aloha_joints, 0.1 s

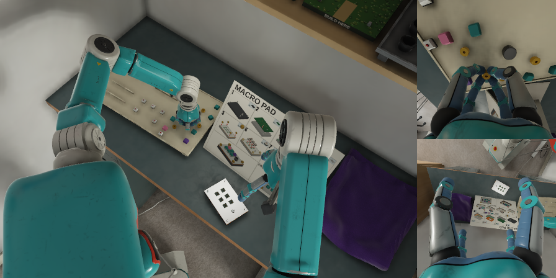R joints 122 17 -60 52 109 -115 -21, 419 35 559, 0 0 -100, -1 100 0, 126, tips 0 -73 123, 72 0 123, 0 72 123, -72 0 123. L joints 22 83 -50 100 -102 63 96, 345 515 60, -1 1 -100, 29 96 1, 9, tips 0 11 123, 12 0 123, 0 -12 122, -12 0 123. Torso joints 473. Base. Camera 194 -184 1245, 15 46 -88, 97 -25 4
[0.383, 1.451, -0.865, 1.741, -1.777, 1.095, 1.679, 0.07, 0.000, 0.011, 0.123, 0.012, 0.000, 0.123, 0.000, -0.012, 0.122, -0.012, 0.000, 0.123, 2.128, 0.295, -1.045, 0.900, 1.898, -2.009, -0.370, 1.00, 0.000, -0.073, 0.123, 0.072, 0.000, 0.123, 0.000, 0.072, 0.123, -0.072, 0.000, 0.123, 0.473, 0.000, 0.000, 0.000]

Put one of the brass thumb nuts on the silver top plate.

[0.344, 1.521, -0.845, 1.814, -1.748, 1.073, 1.724, 0.00, 0.000, 0.003, 0.118, -0.001, 0.000, 0.115, 0.000, 0.001, 0.115, 0.001, 0.000, 0.116, 2.128, 0.295, -1.045, 0.901, 1.898, -2.009, -0.370, 1.00, 0.000, -0.073, 0.123, 0.072, 0.000, 0.123, 0.000, 0.072, 0.123, -0.072, 0.000, 0.123, 0.473, 0.000, 0.000, 0.000]
